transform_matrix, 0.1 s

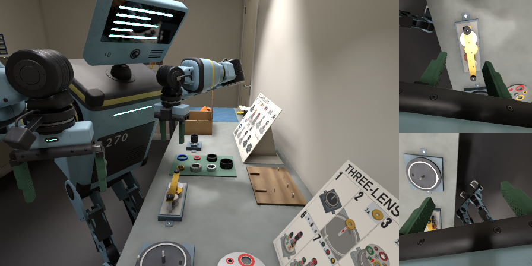R 420 -369 269, 0 0 -100, -60 -80 0, 110. L 313 32 220, 0 0 -100, 98 22 0, 60. Base. Camera 836 -526 514, -56 76 -34, 81 59 1
right matrix: 0.797 -0.604 -0.001 0.420 -0.604 -0.797 0.003 -0.369 -0.002 -0.002 -1.000 0.269; gripper: 0.110
left matrix: -0.217 0.976 0.002 0.313 0.976 0.217 -0.002 0.032 -0.002 0.001 -1.000 0.220; gripper: 0.060
base: 0.000 0.000 0.000

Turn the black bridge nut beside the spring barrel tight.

done
